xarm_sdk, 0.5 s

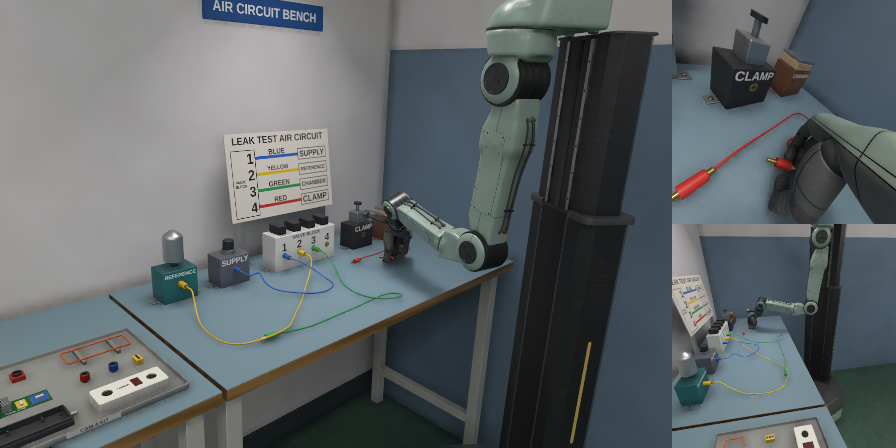R 219 -477 821, 12 -7 -99, -49 -87 0, 12, tips 22 34 129, 23 79 131, 8 53 89, -14 49 80. Base. Camera 616 1113 1413, -13 -95 -28, -99 12 3
arm.set_servo_cartesian([218.9, -476.6, 821.1, 180.0, -8.0, -29.6])
arm.set_gripper_position(91)
arm.move_thumb(22.3, 34.2, 128.7)
arm.move_index(23.1, 78.6, 130.9)
arm.move_middle(8.3, 52.6, 89.5)
arm.move_ring(-13.8, 48.6, 80.0)
base.move(0.0, 0.0, 0.0)

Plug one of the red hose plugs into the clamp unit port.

arm.set_servo_cartesian([219.4, -476.0, 816.4, 180.1, -7.9, -29.6])
arm.set_gripper_position(88)
arm.move_thumb(22.0, 33.6, 129.0)
arm.move_index(23.4, 77.9, 130.5)
arm.move_middle(8.3, 51.8, 89.1)
arm.move_ring(-13.8, 48.6, 80.1)
